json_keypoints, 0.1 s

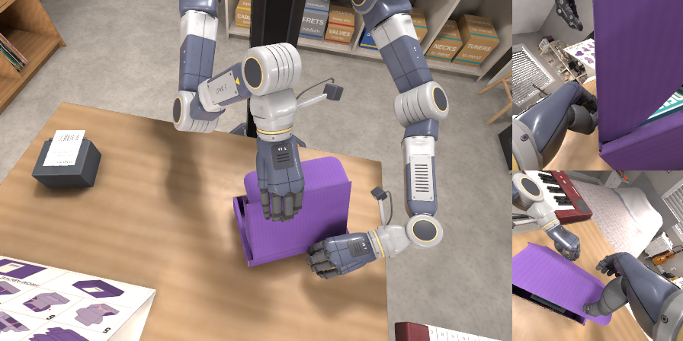R 546 -36 984, -7 -1 -100, 97 21 -7, 75, tips 15 2 124, 21 91 126, 4 92 125, -12 93 122, -28 93 108. L 628 56 806, -1 -49 -87, -24 85 -47, 0, tips 12 -46 119, 23 -48 125, 3 -52 126, -13 -51 122, -28 -53 109. Base. Camera 786 -120 1475, -50 6 -86, 3 100 5
{"right": {"points": [554.1, -34.5, 1103.2, 499.9, -46.0, 986.7, 592.4, -25.7, 980.3], "thumb": [15.1, 1.8, 124.1], "index": [21.0, 91.3, 125.6], "middle": [4.0, 92.1, 125.2], "ring": [-12.4, 92.7, 121.7], "little": [-27.5, 93.3, 107.7]}, "left": {"points": [628.9, 114.2, 910.7, 625.5, 64.4, 801.1, 630.4, 47.5, 810.5], "thumb": [11.8, -46.1, 119.2], "index": [22.6, -48.4, 124.6], "middle": [3.1, -51.5, 125.9], "ring": [-12.6, -51.0, 121.9], "little": [-27.6, -53.1, 109.0]}, "base": [0.0, 0.0, 0.000]}

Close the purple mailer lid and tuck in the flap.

{"right": {"points": [539.5, -37.0, 1087.7, 485.4, -48.4, 971.1, 577.8, -28.2, 964.8], "thumb": [15.2, 2.0, 123.9], "index": [20.9, 91.4, 125.6], "middle": [4.0, 92.3, 125.2], "ring": [-12.4, 92.5, 121.7], "little": [-27.6, 93.2, 108.0]}, "left": {"points": [629.3, 114.5, 910.5, 625.9, 64.7, 800.9, 630.7, 47.8, 810.3], "thumb": [10.4, -41.9, 120.8], "index": [22.4, -50.6, 126.0], "middle": [3.7, -49.6, 125.0], "little": [-27.4, -53.3, 109.0]}, "base": [0.1, 0.0, 0.000]}
